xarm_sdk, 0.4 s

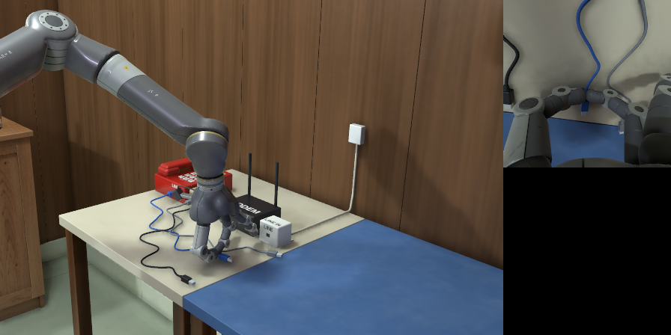R 613 -177 793, 12 2 -99, 98 16 13, 0, tips 0 -13 158, 30 118 163, 0 8 160, -30 118 162. Base. Camera -274 -1014 1409, 73 61 -31, 65 -76 3
arm.set_servo_cartesian([613.1, -176.5, 792.6, 172.8, 0.1, 99.1])
arm.set_gripper_position(0)
arm.move_thumb(0.0, -13.0, 157.6)
arm.move_index(30.3, 117.5, 163.2)
arm.move_middle(0.0, 7.7, 160.2)
arm.move_ring(-30.3, 118.2, 162.2)
base.move(0.0, 0.0, 0.0)

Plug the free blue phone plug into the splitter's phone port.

arm.set_servo_cartesian([625.8, -142.7, 830.7, 170.0, 3.5, 104.7])
arm.move_thumb(0.0, -10.0, 156.6)
arm.move_index(30.3, 116.2, 163.2)
arm.move_middle(0.0, 2.7, 157.2)
arm.move_ring(-30.3, 110.4, 167.7)
base.move(0.1, 0.0, 0.0)
